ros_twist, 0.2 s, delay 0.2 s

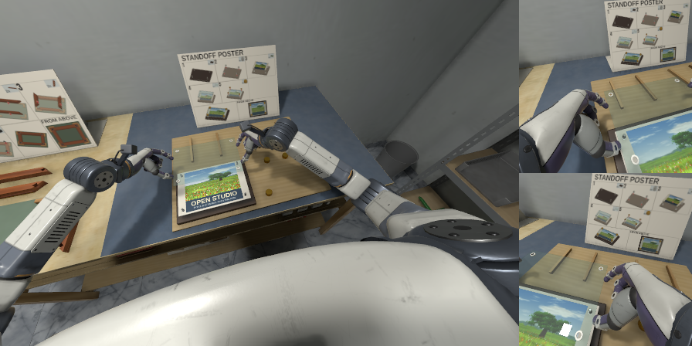R 557 -62 82, 2 54 -84, 100 -7 -3, 42, tips 11 6 124, 20 89 125, 6 35 72, -9 35 64, -20 35 59. L 552 199 82, 3 -53 -84, -100 -8 2, 42, tips 17 -5 124, 23 -88 126, 5 -36 72, -9 -34 63, -20 -35 59. Base. Head -15 56. Camera 119 -18 584, 54 -14 -83, -26 -97 0

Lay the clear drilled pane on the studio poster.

right_twist: {linear: {x: -0.100, y: -0.008, z: -0.012}, angular: {x: 0.00, y: 0.00, z: 0.00}}
right_gripper: {position: 0.041}
right_thumb: {thumb_x: 0.000, thumb_y: 0.000, thumb_z: 0.000}
right_index: {index_x: 0.000, index_y: 0.000, index_z: 0.000}
right_middle: {middle_x: 0.000, middle_y: 0.000, middle_z: 0.000}
right_ring: {ring_x: 0.000, ring_y: 0.000, ring_z: 0.000}
right_little: {little_x: 0.000, little_y: 0.000, little_z: 0.000}
left_twist: {linear: {x: -0.102, y: -0.007, z: -0.011}, angular: {x: 0.00, y: 0.00, z: 0.00}}
left_gripper: {position: 0.041}
left_thumb: {thumb_x: 0.000, thumb_y: 0.000, thumb_z: 0.000}
left_index: {index_x: 0.000, index_y: 0.000, index_z: 0.000}
left_middle: {middle_x: 0.000, middle_y: 0.000, middle_z: 0.000}
left_ring: {ring_x: 0.000, ring_y: 0.000, ring_z: 0.000}
left_little: {little_x: 0.000, little_y: 0.000, little_z: 0.000}
cmd_vel: {linear: {x: 0.000, y: 0.000}, angular: {z: 0.00}}
head: {pan: 0.00, tilt: 0.00}
